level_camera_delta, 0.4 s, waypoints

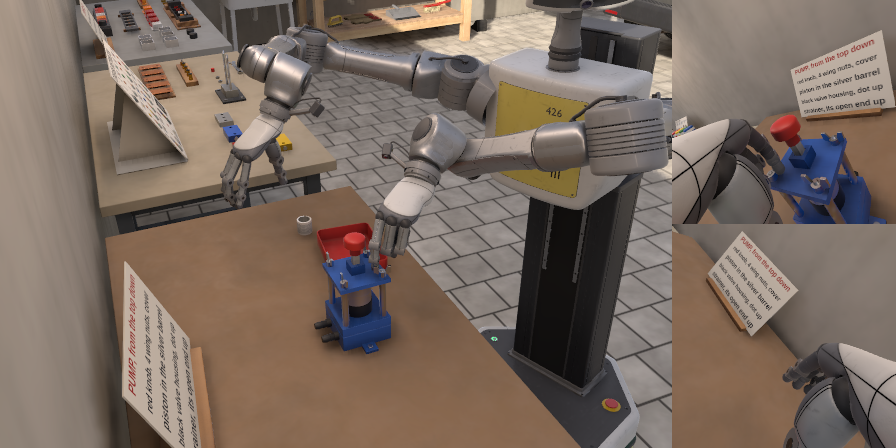R -181 611 1191, 0 100 0, -75 0 -66, 104, tips 9 -10 133, 25 112 135, 7 113 135, -11 113 131. L 53 644 975, -22 96 -16, 41 24 88, 40, tips 12 -11 130, 17 -88 132, 7 -47 80, -11 -44 71. Camera 785, -2 51 86, 100 5 0

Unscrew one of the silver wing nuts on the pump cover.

R500500500 L502499486500500500503t500500500i500494500m500500500r500500501
